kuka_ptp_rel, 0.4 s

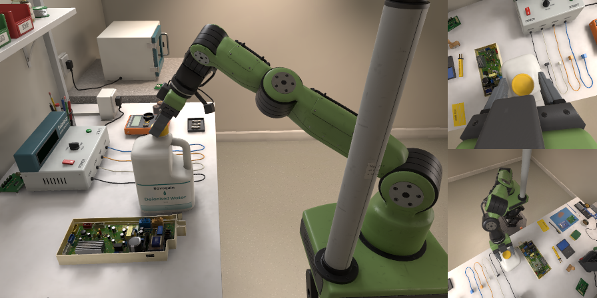R joints -55 63 63 15 73 39 -94, 315 553 276, 6 55 -83, 99 -10 1, 65. Torso joints 272. Camera -513 407 727, 84 -3 -54, -4 -100 0

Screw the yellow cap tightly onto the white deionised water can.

PTP_REL {A1 3.85, A2 0.04, A3 -22.17, A4 5.72, A5 -34.29, A6 28.01, A7 9.97}
GRIP(25.3)
